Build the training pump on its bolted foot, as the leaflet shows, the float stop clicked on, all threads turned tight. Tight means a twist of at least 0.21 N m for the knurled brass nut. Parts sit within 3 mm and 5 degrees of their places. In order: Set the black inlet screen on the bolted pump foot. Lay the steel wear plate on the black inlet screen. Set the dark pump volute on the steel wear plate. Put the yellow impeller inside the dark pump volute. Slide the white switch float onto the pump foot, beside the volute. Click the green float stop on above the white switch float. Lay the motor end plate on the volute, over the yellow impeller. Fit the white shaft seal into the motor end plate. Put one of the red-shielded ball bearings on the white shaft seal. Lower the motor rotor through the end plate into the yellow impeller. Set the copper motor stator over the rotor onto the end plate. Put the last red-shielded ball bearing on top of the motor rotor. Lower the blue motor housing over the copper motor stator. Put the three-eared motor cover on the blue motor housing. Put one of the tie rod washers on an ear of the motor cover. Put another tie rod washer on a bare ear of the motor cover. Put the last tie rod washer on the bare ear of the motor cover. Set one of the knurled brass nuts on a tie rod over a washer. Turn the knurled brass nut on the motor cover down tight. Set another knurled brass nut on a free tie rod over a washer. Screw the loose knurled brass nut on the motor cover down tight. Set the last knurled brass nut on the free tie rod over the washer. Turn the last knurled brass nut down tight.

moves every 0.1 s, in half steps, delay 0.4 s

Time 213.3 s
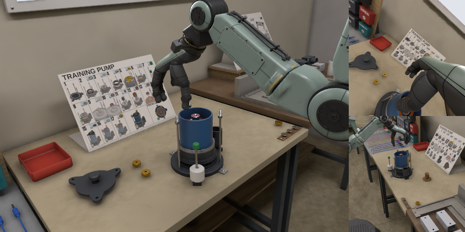C524 R488573436501600499433502574076t520511648i530606650m508607650r487548580e568552366

R420554473502508501500t500501500i500495500m500495500
R421554476500506503500t500497500i501500500m500501500
R417550478500506503500t500505500i500497500m500498500r500500499
R414546479500508503500t499500500i500499500m500498500r500500501
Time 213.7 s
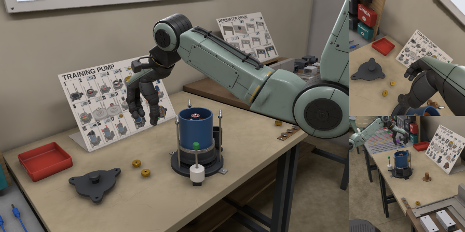C524 R470583430501600499439502579050t520523648i530593650m508593650r487548580e560551367

R412542477500508503500t500501500m500499500r500500501
R419544478500506503500t500509499i500495499m500495499r500500498
R433548483502504501500t500501500i500499500m500499500r500500499
R457544491t500503500i500498500m500498500
